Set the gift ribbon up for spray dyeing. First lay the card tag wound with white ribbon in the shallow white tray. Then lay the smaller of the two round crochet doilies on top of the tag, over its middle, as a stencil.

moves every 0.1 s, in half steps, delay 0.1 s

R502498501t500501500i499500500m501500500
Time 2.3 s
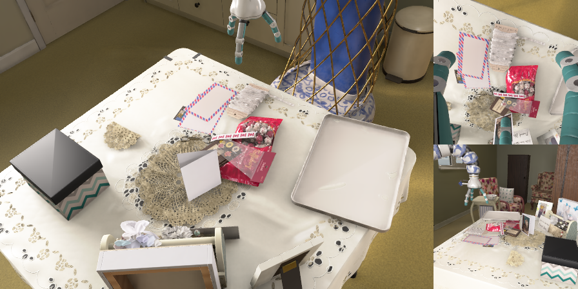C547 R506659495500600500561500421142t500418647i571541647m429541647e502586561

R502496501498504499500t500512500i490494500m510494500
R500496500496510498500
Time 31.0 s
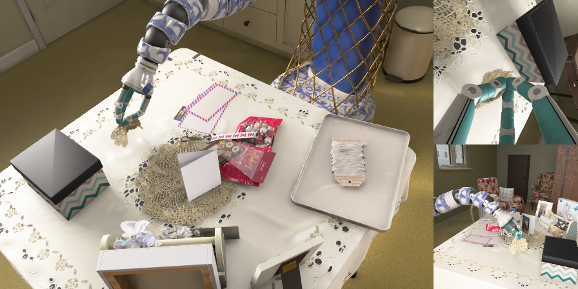C547 R416687454450566443413463532000t500494648i504503648m494508648e484656550

hold
hold
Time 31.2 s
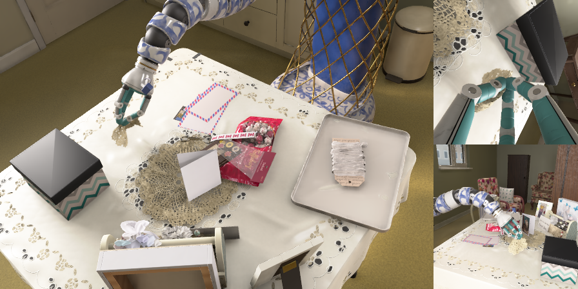C547 R416687454450566443413463532000t500494648i504503648m494508648e484656550

hold
hold
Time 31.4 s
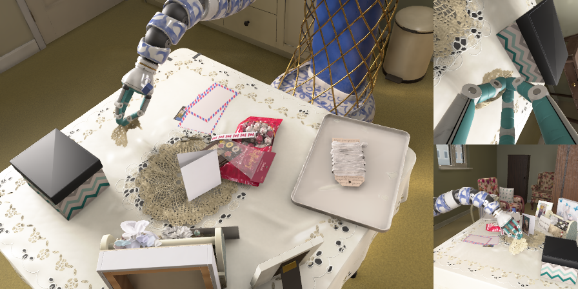C547 R416687454451566443413463532000t500494648i504503648m494508648e484656550

hold
hold
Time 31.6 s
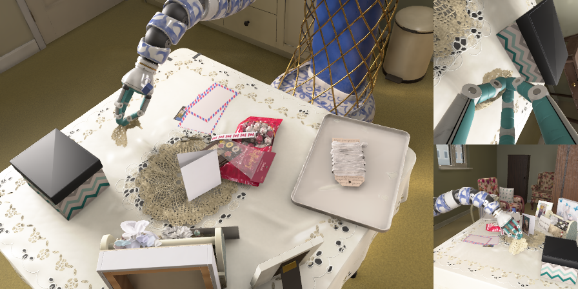C547 R416687454451566443413463532000t500494648i504503648m494508648e484656550

hold
hold
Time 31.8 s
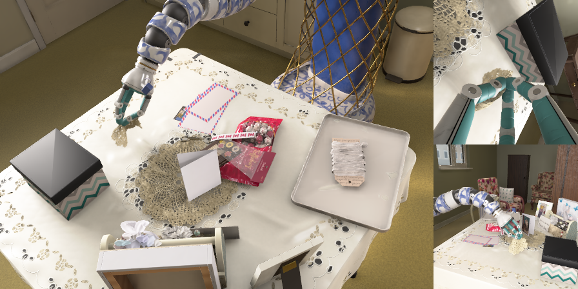C547 R416687454450566443413463532000t500494648i504503648m494508648e484656550

hold
hold
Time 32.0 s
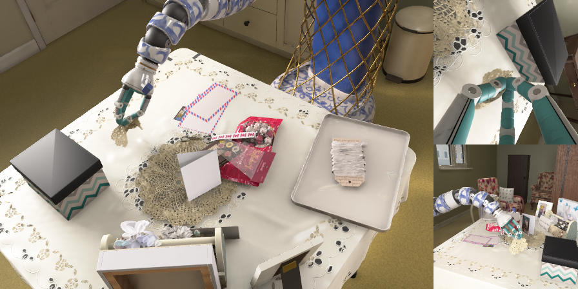C547 R416687454451566443413463532000t500494648i504503648m494508648e484656550

hold
hold
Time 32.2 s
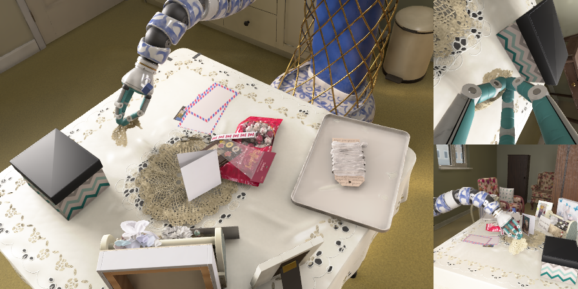C547 R416687454451566443413463532000t500494648i504503648m494508648e484656550

hold
hold
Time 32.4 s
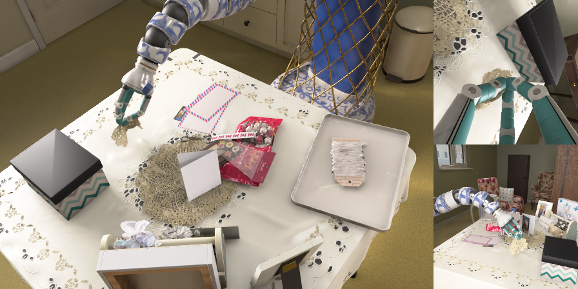C547 R416687454450566443413463532000t500494648i504503648m494508648e484656550

hold
hold
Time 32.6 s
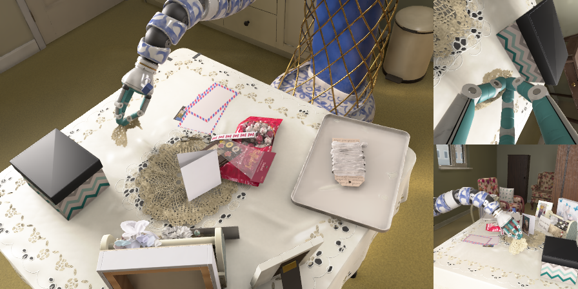C547 R416687454451566443413463532000t500494648i504503648m494508648e484656550

hold
R518484499500496500500
R538468497500492500500
R566450493502486501500
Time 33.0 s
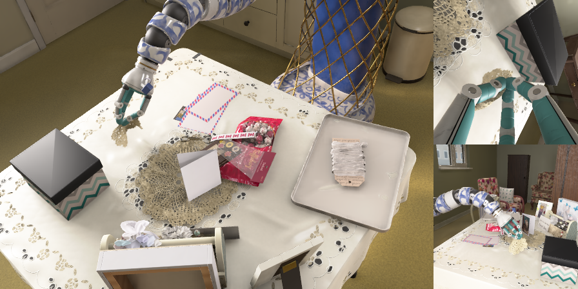C547 R416686454451566443413463532000t500494648i504503648m494508648e484657550

R589440489502482501500
R610432485502476501500
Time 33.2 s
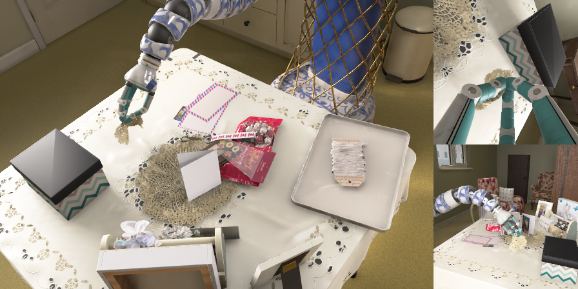C547 R420684454452566442412462529000t500494648i504503648m494508648e485657550

R623436486503474499500
R630442485503470499500
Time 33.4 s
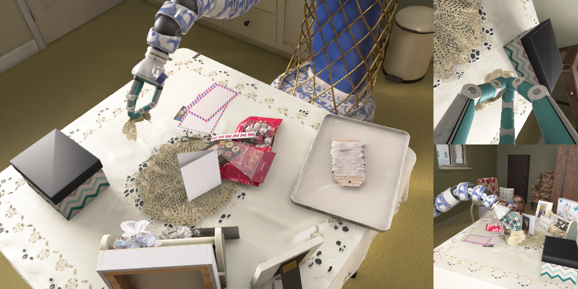C547 R428678453456566440411462524000t500494648i504503648m494508648e488657550

R636452485503468497500
R640458482503468499500
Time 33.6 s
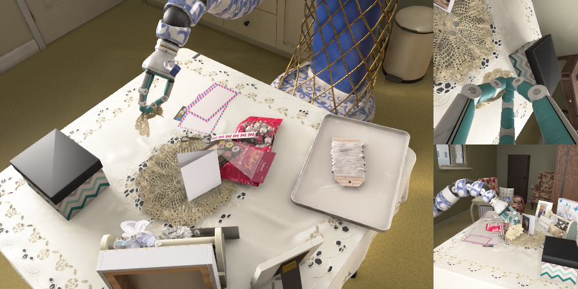C547 R438674451460567437409462517000t500494648i504503648m494508648e492657550

R641468485503466499500
R646476483503466499500
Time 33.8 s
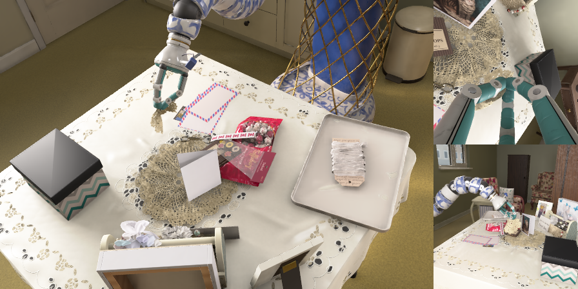C547 R449670450466567434408462509000t500494648i504503648m494508648e495656549

R643480484503466499500
R648486484503464497500
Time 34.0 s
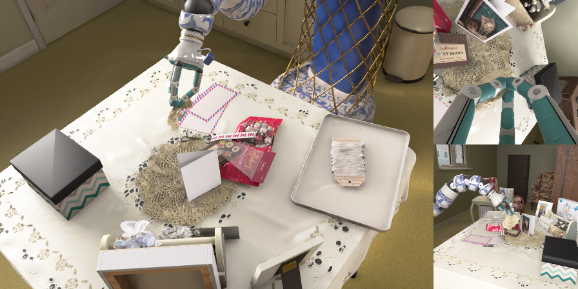C547 R460668448472567432407462500000t500494648i504503648m494508648e499657549

R646490483503466497500
R646494483503466499500
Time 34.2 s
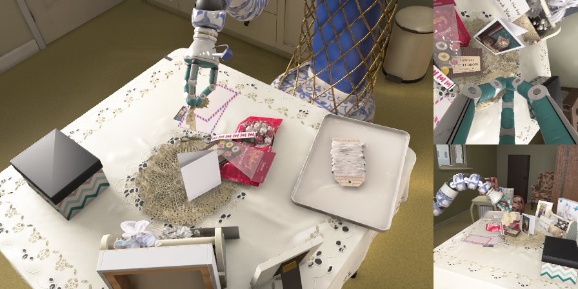C547 R472667447479568430408462491000t500494648i504503648m494508648e503657548

R646498483503466499500
R644502482503466499500
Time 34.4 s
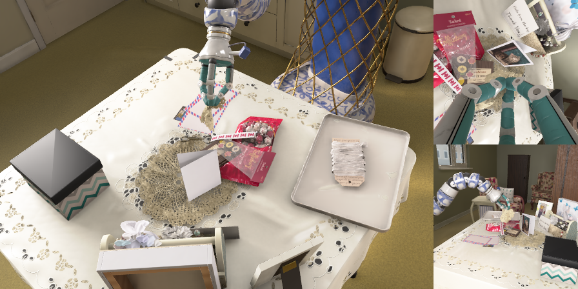C547 R483667445486569429409463483000t500494648i504503648m494508648e506657548

R644504482503466499500
R642508481503468499500
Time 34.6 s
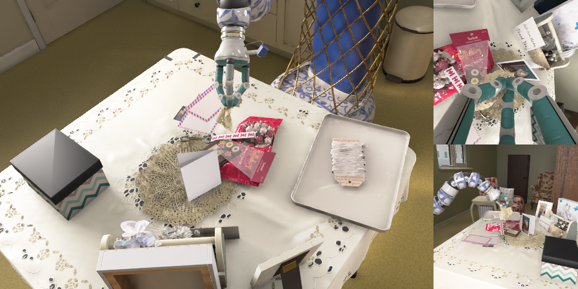C547 R495667444492569428411463474000t500494648i504503648m494508648e510657547

R644510482503468499500
R645516480503470499500
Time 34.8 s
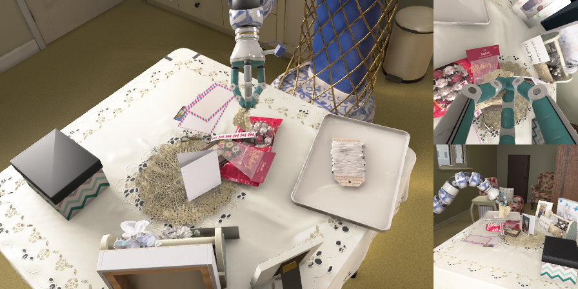C547 R506667442499570428413464466000t500494648i504503648m494508648e514657546

R643522480503474499500
R641532479503478499500
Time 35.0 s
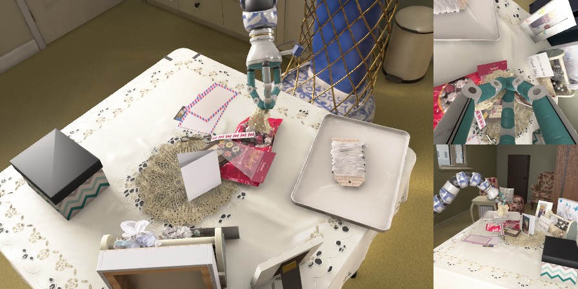C547 R517668441505570429416464459000t500494648i505503648m494508648e518656545

R636542476
R624558474500492500500
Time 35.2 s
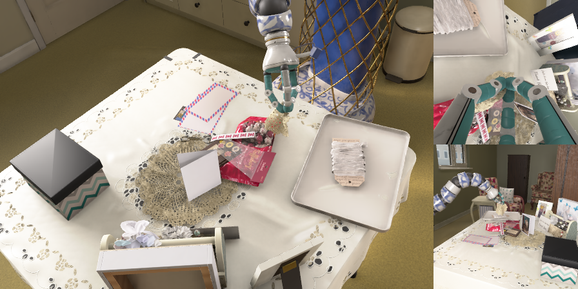C547 R529671439509571430419465453000t500494648i505503648m495508648e523656544

R612570471498496499500
R598576472
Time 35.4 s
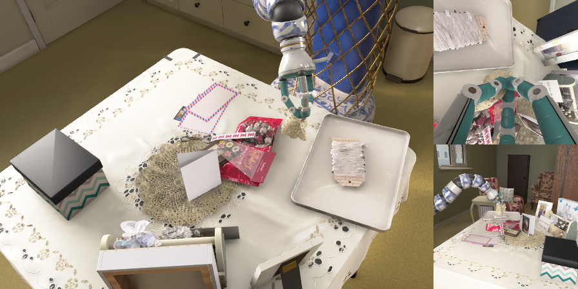C547 R539675437511571431421465451000t500494648i505503648m495508648e529658543

R587572473
R580560475
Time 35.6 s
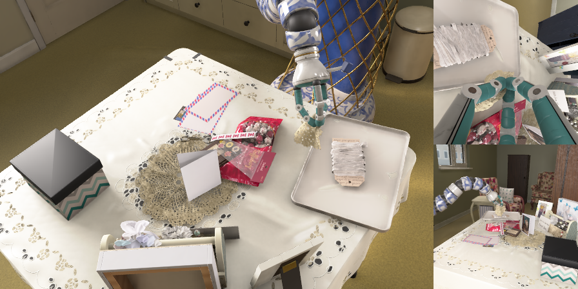C547 R547681434512571431421465450000t500494648i505503648m495508648e535661542

R580550475
R577544476
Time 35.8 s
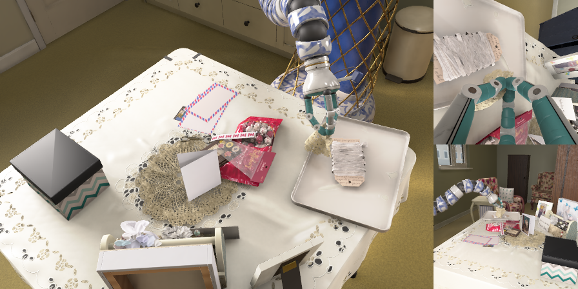C547 R554687432512571431421465450000t500494648i505503648m495508647e539664541

R575544475
R574548479
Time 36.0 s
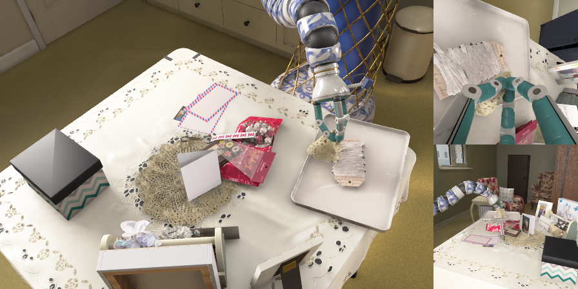C547 R560690430512571430421465450000t500494648i505503648m495508647e543664540

R569546479
R562546481
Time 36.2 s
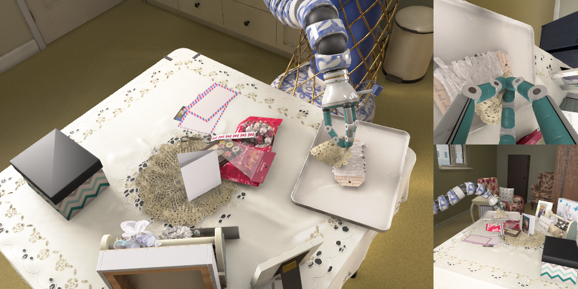C547 R565694428512571431421465450000t500494648i505503648m495508647e547664539

R550542484
R534526490
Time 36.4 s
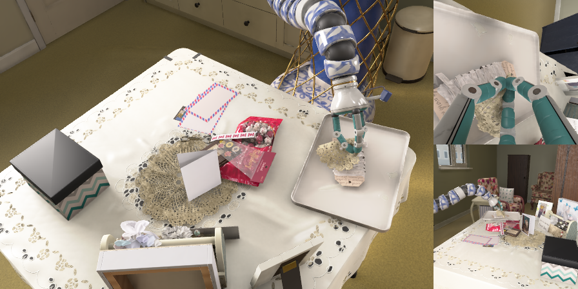C547 R571698426512571431421465450000t500494648i505503648m495508647e551664538

hold
hold
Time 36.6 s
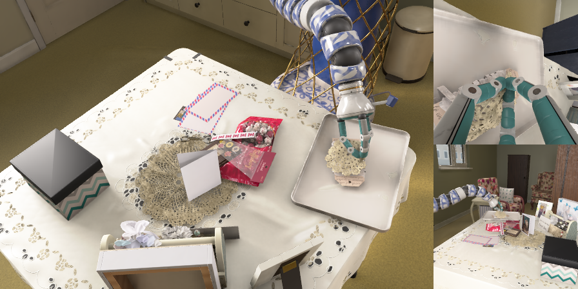C547 R574701425512571431421465450000t500494648i505503648m495508647e553664538

hold
hold
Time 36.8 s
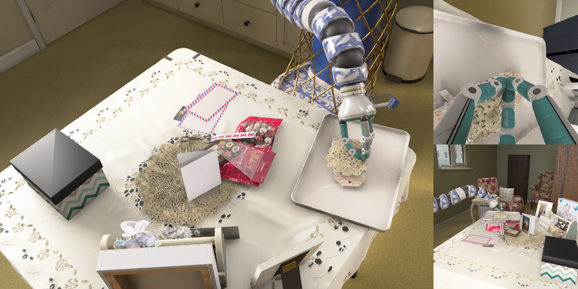C547 R575702425512571430421465450000t500494648i505503648m495508647e553664538

hold
hold
R499496502
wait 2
R499496502t500514491i482489486m517486487
R499494502t500494498i502501496m498497496
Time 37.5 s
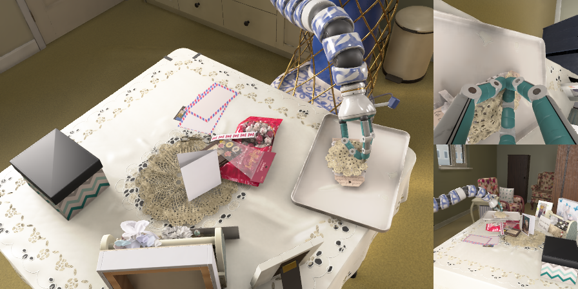C547 R575701424512571430421465450000t500494648i505503648m495508647e553664538

R499490502t500470501i521512500m475510500
R499488502t500467500i533519500m472512500
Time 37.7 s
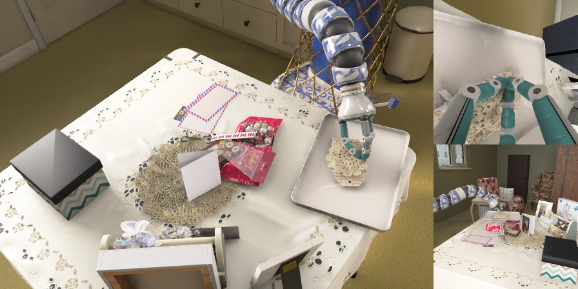C547 R575701424512571430421465450000t500492647i505502646m495508647e553664538

R501478503i530518501m471514501
R500468504t500486499
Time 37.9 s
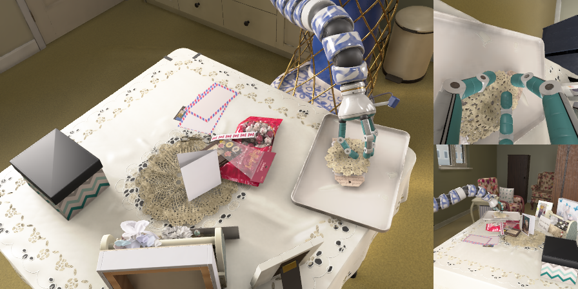C547 R575701424512571430421465450039t500469648i521512647m477514647e553664538

R500450511m492504500
R498434521
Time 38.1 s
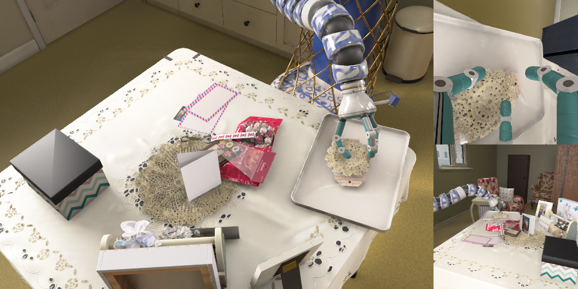C547 R575699425512571430421465450067t500459647i536521647m464521647e553663538

R497420538m499501500
R495414552
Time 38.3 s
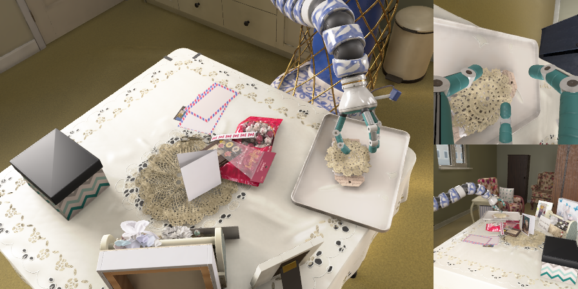C547 R575694426512571430421465450073t500455647i539522646m462522647e553661538

R496416568
R496428572
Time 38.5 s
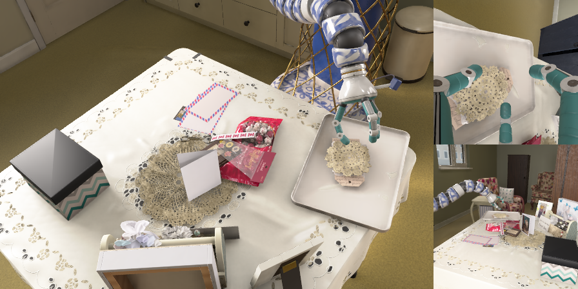C547 R574688429512571430421464450074t500455647i539523646m461522647e553660540

R494446567
R494458556
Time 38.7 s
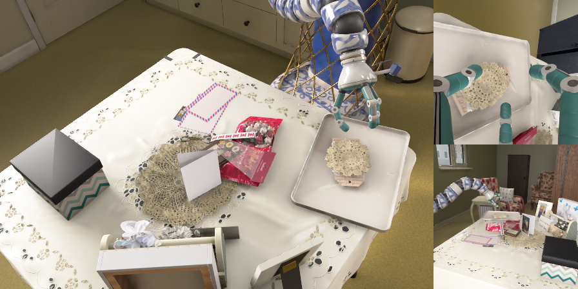C547 R574682435512570430421464450074t500455647i539523646m461522647e554661542

R497474538
hold
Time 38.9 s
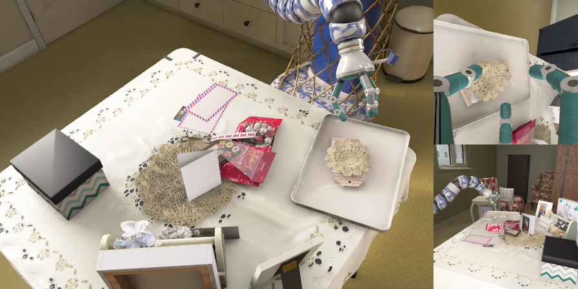C547 R573678439512570430421464450074t500455647i539523646m461522647e554662544

hold
hold
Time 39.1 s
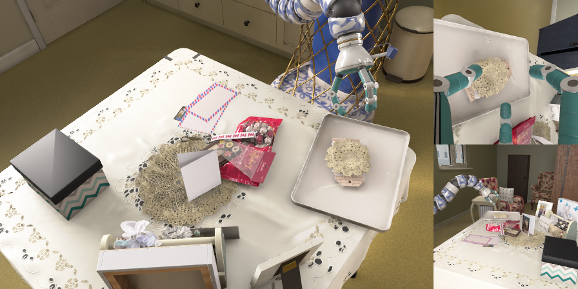C547 R573676441512570430421465450074t500455647i539523646m461522647e555663545

hold
hold
hold
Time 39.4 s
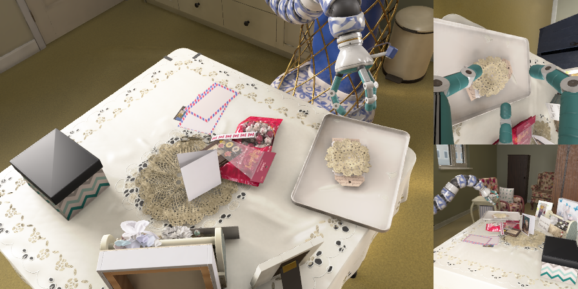C547 R573676442512571430421465450074t500455647i539523646m461522647e555663545

R503500503
hold
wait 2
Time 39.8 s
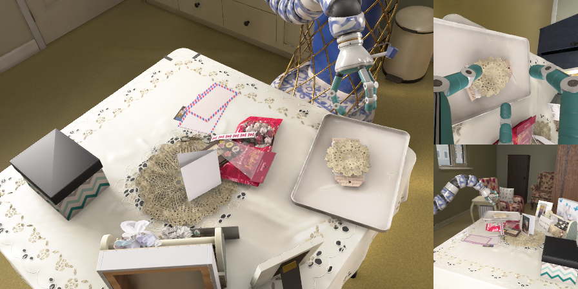C547 R573676442512571430421465450074t500455647i539523646m461522647e555663545

hold
hold
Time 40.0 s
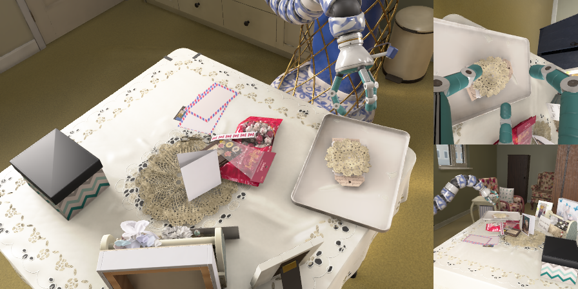C547 R573676442512571430421465450074t500455647i539523646m461522647e555663545

hold
hold
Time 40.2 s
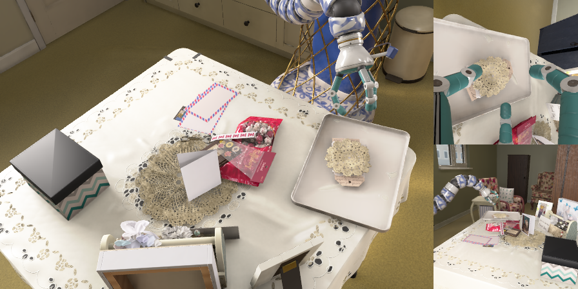C547 R573677442512571430421465450074t500455647i539523646m461522647e555663545

hold
hold
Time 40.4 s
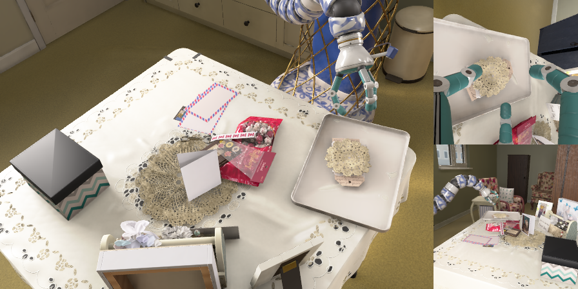C547 R573677442512571430421465450074t500455647i539523646m461522647e555663545

hold
hold
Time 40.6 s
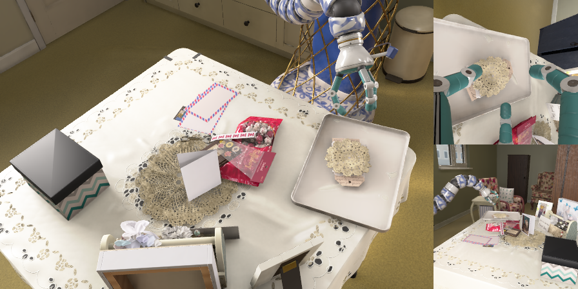C547 R573677442512571430421465450074t500455647i539523646m461522647e555663545

done
